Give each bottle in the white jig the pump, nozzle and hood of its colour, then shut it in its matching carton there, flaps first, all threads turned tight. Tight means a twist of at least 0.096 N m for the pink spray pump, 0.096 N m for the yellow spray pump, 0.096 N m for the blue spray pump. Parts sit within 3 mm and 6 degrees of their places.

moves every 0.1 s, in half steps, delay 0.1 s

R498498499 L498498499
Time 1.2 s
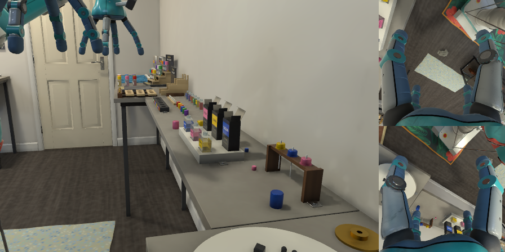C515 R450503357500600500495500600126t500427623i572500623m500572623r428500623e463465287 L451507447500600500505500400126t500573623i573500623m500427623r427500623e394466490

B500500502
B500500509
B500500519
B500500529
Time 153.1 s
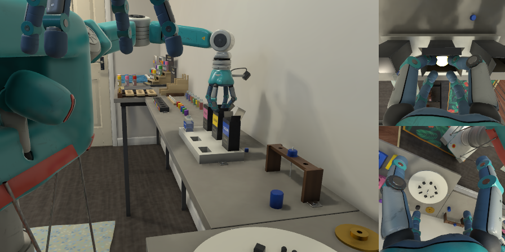C515 R478503325500600501515499599126t500427623i572500623m500572623r428500623e466468256 L525552495500600500584500446029t500522622i521500623m500480623r479500623e455490512

Lt500505501m500494501
Lt500501501m500499501r499500500
Lt500497499i493500497m500507498r507500498
Lt500490496i484500493m500516494r516500494
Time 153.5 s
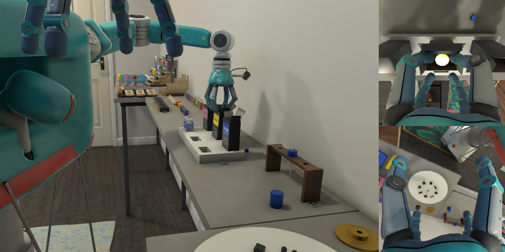C515 R478503326500600501515500599126t500427623i572500623m500572623r428500623e466468256 L525553495500600500584500446040t500526623i525500623m500473623r474500623e455490512

L499498502t500490496i484500494m500515494r516500494
L499496502t500502502i506500503m500496502r496500502
Lm500492503
Li511500504m500491503
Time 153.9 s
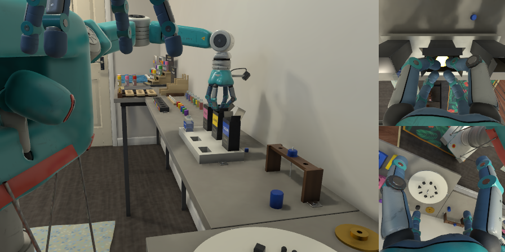C515 R478503326500600501515500599126t500427623i572500623m500572623r428500623e466468256 L525553495500600500584500446021t500518620i513500619m500484620r486500619e455490512

Lt500503501i505500501m500496501
hold
Lt500502500
L496494499t500508500i507500500m500494500r493500500
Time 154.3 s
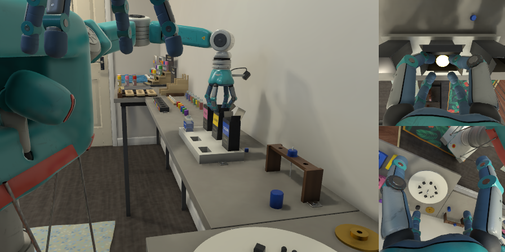C515 R478503326500600501515500599126t500427623i572500623m500572623r428500623e466468256 L525552495500600500584500446035t500524623i524500623m500476623r476500623e455490512

L490482497t500510500m500493500
L487466498r494500500
L488448499t500502500
L498446503501500498500t500499500
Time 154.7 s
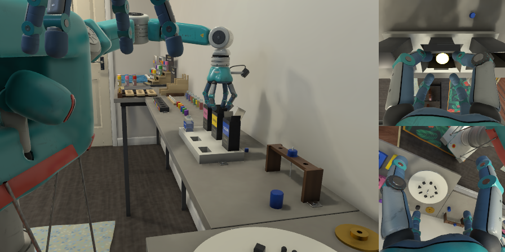C515 R478503326500600501515500599126t500427623i572500623m500572623r428500623e466468256 L524549495500600500584500446049t500533623i530500623m500470623r470500623e454487512

L511466513502500494500t500498500
L524488525502500487500
L534496535503500482500
L534502535503500482500
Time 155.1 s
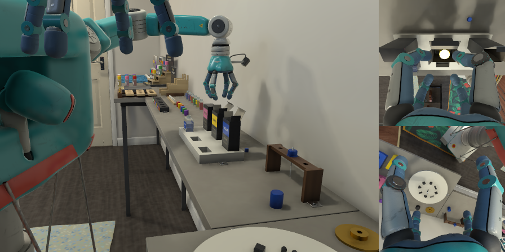C515 R478503325500600501515499599126t500427623i572500623m500572623r428500623e466468256 L526542497505600501584497446049t500531623i531500623m500469623r469500623e453485512

L522514521503500490500
L509528509502500494500t500495500i495500500m500505500r505500500
L502540504
L498538499t500495500i495500500r505500500
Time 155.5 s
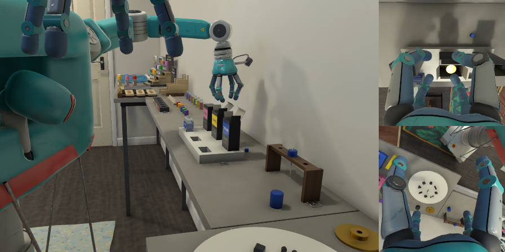C515 R478503326500600501515500599126t500427623i572500623m500572623r428500623e466468256 L531545502513599503584490446047t500530623i530500623m500469623r470500623e453486512

L497520490t500496500i496500500m500505500r504500500
L496504485t500497499i495500499m500505499r505500499
L498498482t500499500i498500500m500501500r502500500
L500498480t500498499i497500499m500503499r503500499
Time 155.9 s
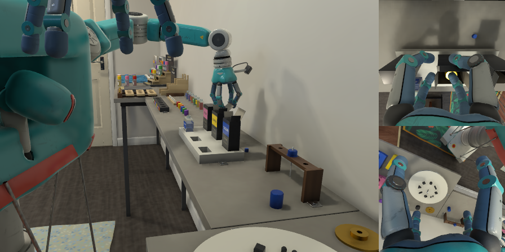C515 R478503326500600501515500599126t500427623i572500623m500572623r428500623e466468256 L531551501514599503584490446036t500524623i524500623m500475623r476500623e453488512

L500502480t500495498i493500497m500507497r507500497
L498504482t500494498i492500497m500508497r508500497
L500500490t500495499i493500498m500507498r507500498
Lt500504502i505500502m500495502r495500502
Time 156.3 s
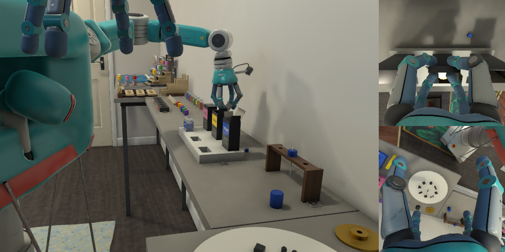C515 R478503326500600501515500599126t500427623i572500623m500572623r428500623e466468256 L531552497514599503584490446026t500520621i518500621m500481621r482500621e454489512

Lr492500503
L497490500m500494503r491500504
L498474499r495500502
L499462494506500502500i502500501r499500500
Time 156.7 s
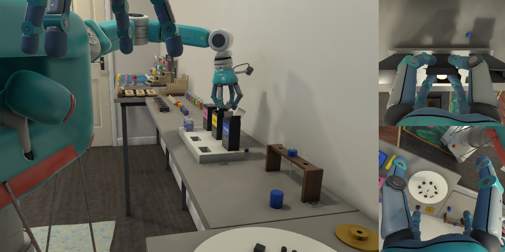C515 R478503326500600501515500599126t500427623i572500623m500572623r428500623e466468256 L531551496514599503584490446033t500523623i522500622m500477622r477500623e454489512

L502470484518500506500e522504494
L503486475531500508500
L507492470536500509500
L507496470536500509500
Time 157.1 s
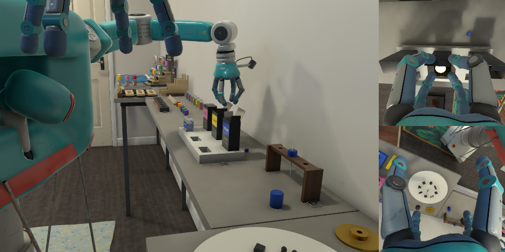C515 R478503326500600500515500599126t500427623i572500623m500572623r428500623e466467256 L532546494511598515584499445034t500524623i524500623m500476623r476500623e459490511

L504500474537500507500
L502508480531500505500
L500518490
L498522506504500501500
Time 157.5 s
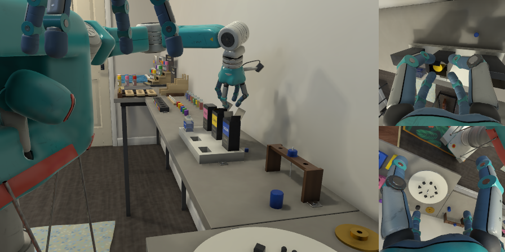C515 R478503325500600501515500599126t500427623i572500623m500572623r428500623e466468256 L533546488506592539583517448034t500524623i524500623m500476623r476500623e469496507

L492514524
L491502536
L490500537
L492502529494500498500
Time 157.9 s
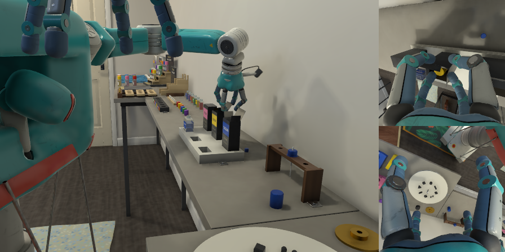C515 R478503326500600501515500599126t500427623i572500623m500572623r428500623e466467256 L532549492505591541583519448034t500524623i524500623m500476623r476500623e468496507

L492506521482498497500r501500500
L493508517469500495500r502500500
L496508509466500493500
L500502503464500491500
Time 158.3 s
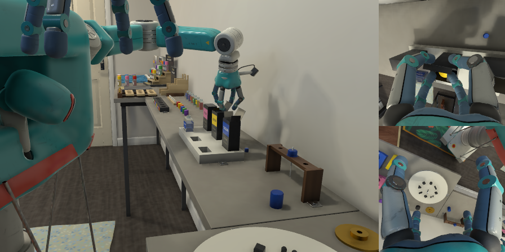C515 R478503326500600501515500599126t500427623i572500623m500572623r428500623e466468256 L531551496507595529584510446034t500524623i524500623m500476623r476500623e462493510

L500502500464500491500
L500500503469500492500
L499498502484500495500
hold
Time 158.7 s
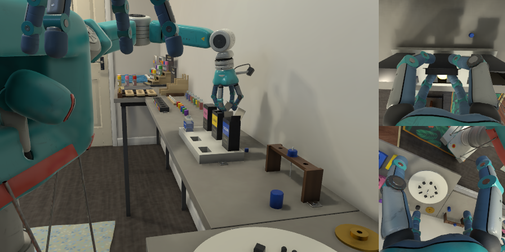C515 R478503326500600501515500599126t500427623i572500623m500572623r428500623e466468256 L531552496513599505584492446034t500524623i524500623m500476623r477500623e455489512

L498498499
hold
hold
hold
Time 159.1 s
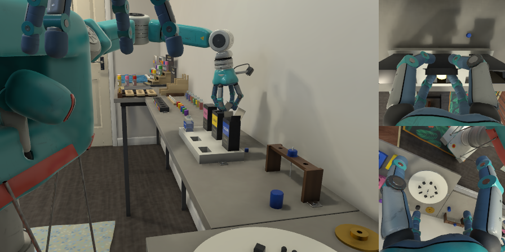C515 R478503325500600501515500599126t500427623i572500623m500572623r428500623e466468256 L531552496513599503584490446034t500524623i524500623m500477623r477500623e455489512

L499498502
Lm500499500
hold
hold
L487498498
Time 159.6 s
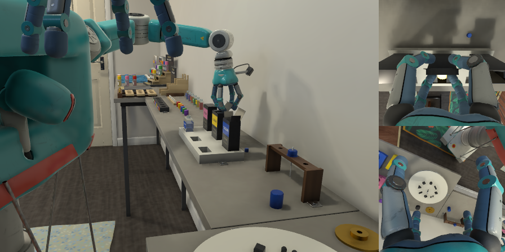C515 R478503326500600501515500599126t500427623i572500623m500572623r428500623e466467256 L531552496513599503584490446034t500524623i524500623m500477623r477500623e455489512

L475498497
L471498496500500493500
L472498494502500487500
L472498494503500485500
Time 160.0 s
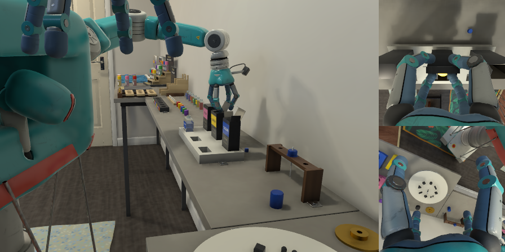C515 R478503326500600501515500599126t500427623i572500623m500572623r428500623e466468256 L528551496515599503584489446033t500524623i524500623m500477623r477500623e451484512

L472498494504498488500
L474498496
L476498495500500500500t500504500i504500500m500494501r495500501
L484498498495500514500i504500499m500496500r495500500
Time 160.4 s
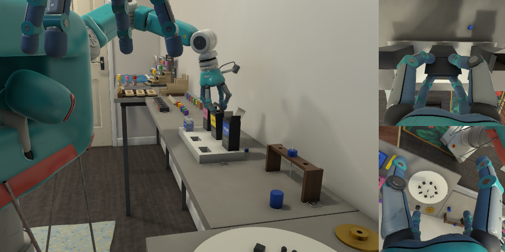C515 R478503325500600501515500599126t500427623i572500623m500572623r428500623e466468256 L522551494523597506583483446034t500524623i525500624m500476623r477500623e444476511

L491500499492502529500
L506498499491502536500
L512496501491502536500i500500501
L514494501492500531500
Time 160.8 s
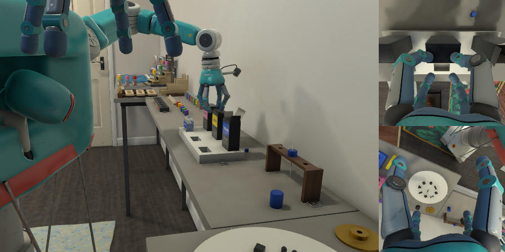C515 R478503326500600501515500599126t500427623i572500623m500572623r428500623e466468256 L520552494507600502584495446042t500528623i528500623m500473623r472500623e449482512

L512494501494500525500t500498500i498500500m500501500r502500500
L510498503498500516500m500502500
L509500501499502509500
L504506501m500501500
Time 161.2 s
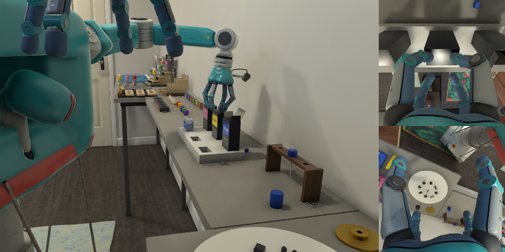C515 R478503326500600501515499599126t500427623i572500623m500572623r428500623e466467256 L523551495488599497584509447040t500526623i527500623m500473623r473500623e459493511

L500512500500500500500t500503500i502500500m500498500r498500500
L499518502i503500501
L499522502t500504501
L499522502t500505501i504500502
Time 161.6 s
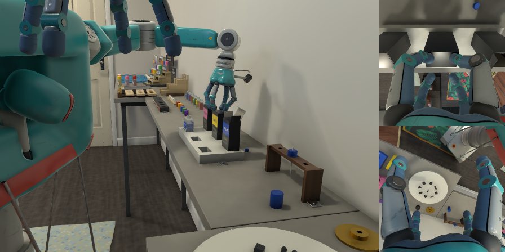C515 R478503325500600501515499599126t500427623i572500623m500572623r428500623e466467256 L524552494487599497584509446039t500525622i526500622m500473623r473500623e460494511

Lt500505502
Lt500506502i505500503
hold
Lt500507503i506500503
Li507500504
Lt500508503
Lt500509503i508500504
Lt500509503
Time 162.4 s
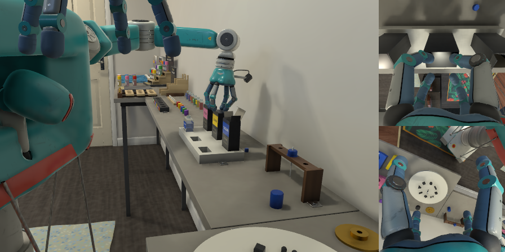C515 R477503325500600501515499599126t500427623i572500623m500572623r428500623e466468256 L524552495488599497584508446040t500526622i526500622m500472623r472500623e460494511

Lt500510503i509500504
hold
Lt500511503i510500504
Lt500511504
Lt500512504i511500505
L497520500i512500505
L496510502t500513503
L496496502t500514503i515500504m500498500r498500500
L499482502501500498500t500512502
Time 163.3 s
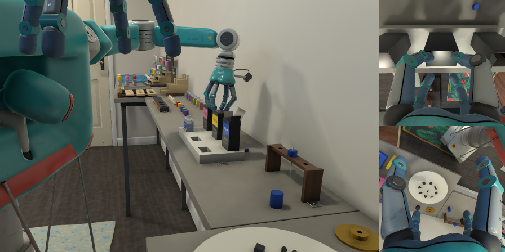C515 R478503325500600501515499599126t500427623i572500623m500572623r428500623e466468256 L524551495488599497584509446046t500532625i528500624m500472623r472500623e460493511

L500468503503500490500t500504500i512500501r499500500
L502458501503498482500t500493498i500500498
L500460500504492481500t500491498i493500497
L502476501504456488500t500492498i491500497
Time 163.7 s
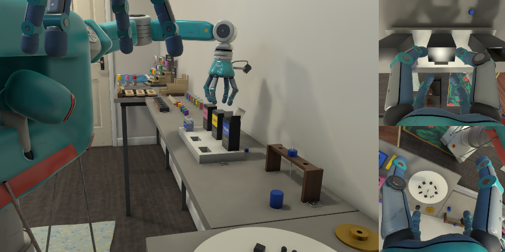C515 R478503325500600501515499599126t500427623i572500623m500572623r428500623e466467256 L524545495496600499585502447052t500535625i537500625m500470623r470500623e457489511

L502492501502416497500
L500498500502398501500
L498498499500394503500
L497498500499394502500
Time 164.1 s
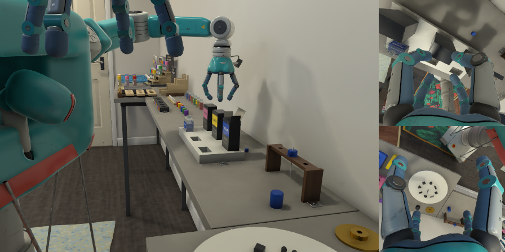C515 R478503326500600501515500599126t500427623i572500623m500572623r428500623e466467256 L525543495500600500600500504046t500530623i530500623m500470623r470500623e454487512

L497498500500394500500
L497498500502394501500
L500498500502400501500
L500498500500436500500
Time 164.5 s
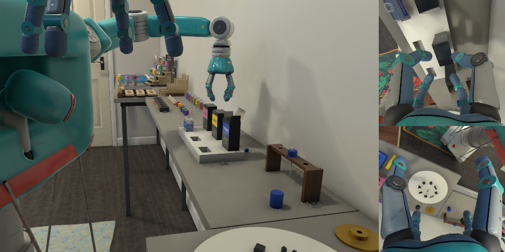C515 R478503326500600501515500599126t500427623i572500623m500572623r428500623e466467256 L525543495500600500569500573046t500530623i530500623m500470623r470500623e454486512

L500498500500476500500
L497498500
hold
L500494497
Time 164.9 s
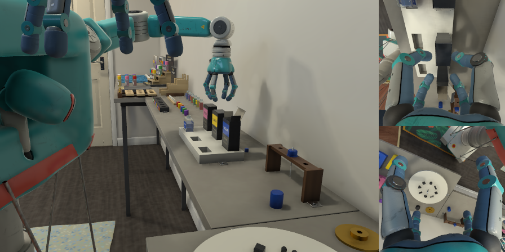C515 R478503326500600501515500599126t500427623i572500623m500572623r428500623e466467256 L525543495500600500553500585046t500530623i530500623m500470623r470500623e454486512

L508478479500498500500
L520466455500494500500
L533476427500492500500
L542492407500492500500
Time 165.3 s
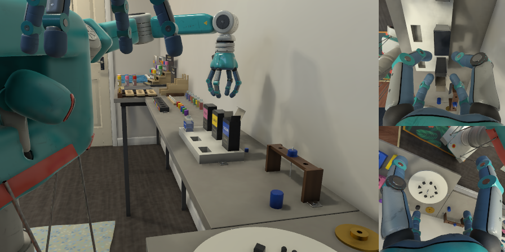C515 R478503326500600501515500599126t500427623i572500623m500572623r428500623e466467256 L528539488500600500551500586046t500530623i530500623m500470623r470500623e458488511

L545500400500492500500
L547502398500492500500e583530454
L547502398500492500500e584526445
L547500398500492500500
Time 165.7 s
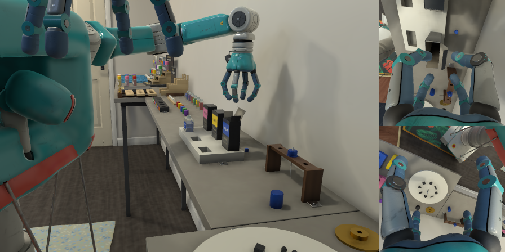C515 R478503326500600500515500599126t500427623i572500623m500572623r428500623e466468256 L538539467500600500545500589046t500530623i530500623m500470623r470500623e474497504

L545502400500492500500
L545502400500490500500
L547502398500490500500e566496422
L547502398501492498500e559492419
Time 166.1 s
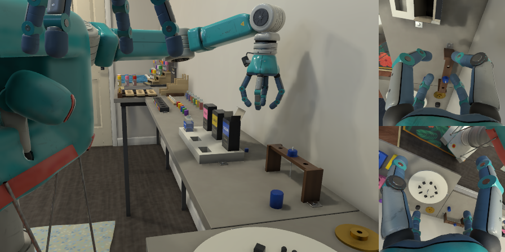C515 R478503326500600500515500599126t500427623i572500623m500572623r428500623e466468256 L549540445499600500539501592046t500530623i530500623m500470623r470500623e491501489

L545506400501492498500e551500416
L542518404500490500500
L532542429500490500500
L519558457500492497500
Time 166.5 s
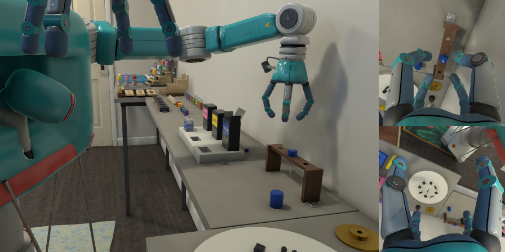C515 R478503325500600500515500599126t500427623i572500623m500572623r428500623e466467256 L559544424499600500533500594046t500530623i530500623m500470623r470500623e503501471

L506544485
hold
hold
L498496499500500500500
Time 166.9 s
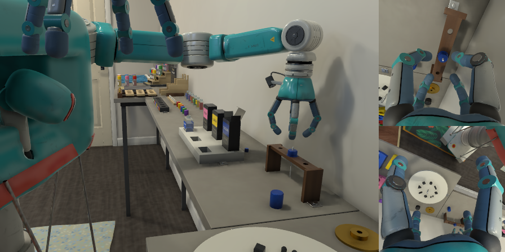C515 R478503326500600500515500599126t500427623i572500623m500572623r428500623e466467256 L560552421500600500530500595046t500530623i530500623m500470623r470500623e505505466

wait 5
L499496502
hold
hold
hold
L502514497
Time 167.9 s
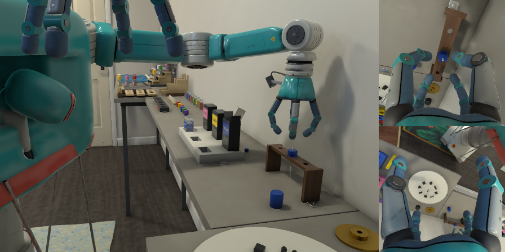C515 R478503326500600501515500599126t500427623i572500623m500572623r428500623e466467256 L560552421500600500530500595046t500530623i530500623m500470623r470500623e505505466

L505530494t500496500i496500500m500504500r504500500
L504538495t500495500i495500500m500505500
L501534498r504500500
L498530499t500495498i493500498m500507498r507500498
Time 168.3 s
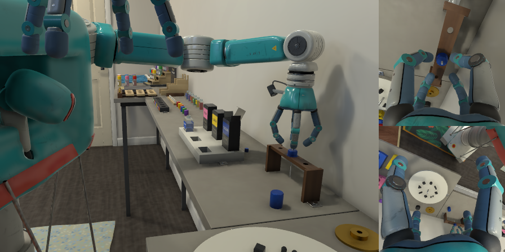C515 R478503325500600501515499599126t500427623i572500623m500572623r428500623e466467256 L561558420500600500530500595039t500526623i527500623m500473623r473500623e505507464

L498524499t500499500i499500500m500501500r501500500
L498514499
hold
L499498502
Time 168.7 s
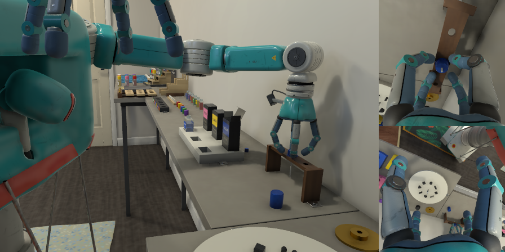C515 R478503325500600501515500599126t500427623i572500623m500572623r428500623e466467256 L561563419500600500530500595035t500524623i524500623m500476623r476500623e505510464

Lt500496500i497500500m500504500r503500500
Lt500495500i496500500m500505500r504500500
Lt500495500i495500500m500505500r504500500
Lt500495500i495500500m500505500r504500500
Lt500495500i495500500m500505500r504500500
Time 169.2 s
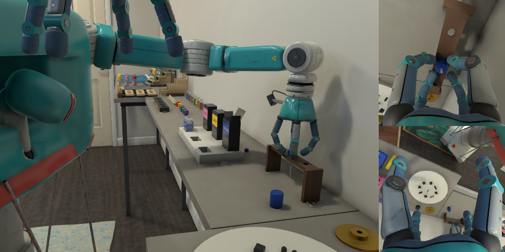C515 R478503326500600501515500599126t500427623i572500623m500572623r428500623e466467256 L561563420500600500530500595027t500520623i522500623m500479623r478500623e505510464

Lt500495500i495500500m500505500r504500500
Lt500495500i495500500m500505500r504500500
Lt500500499i495500500m500501500r504500500
Lt500501499i500500499r505500500
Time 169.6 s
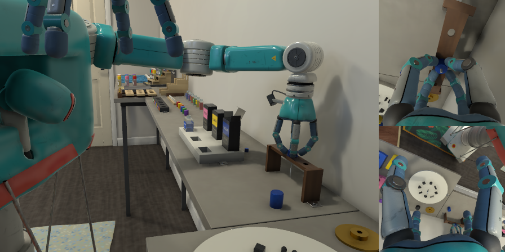C515 R478503326500600501515500599126t500427623i572500623m500572623r428500623e466467256 L561563420500600500530500595019t500515624i517500624m500483624r483500623e505510464

Lt500497499i498500499m500504499r501500500
Lt500490496i489500494m500513494r509500495
Lt500485493i480500489m500521488r517500489
Li481500490m500520489r517500491
Lt500488494m500520489r515500492
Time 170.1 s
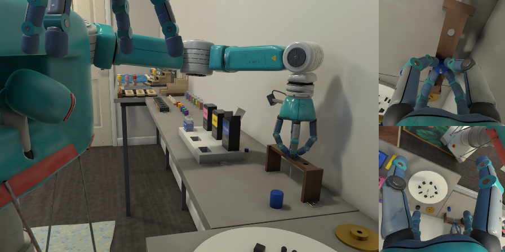C515 R478503326500600501515500599126t500427623i572500623m500572623r428500623e466467256 L561563420500600500530500595017t500514623i516500623m500484624r486500622e505510464

Li481500490r514500493
Lr513500493
hold
L497494500
L497476500
L497456500
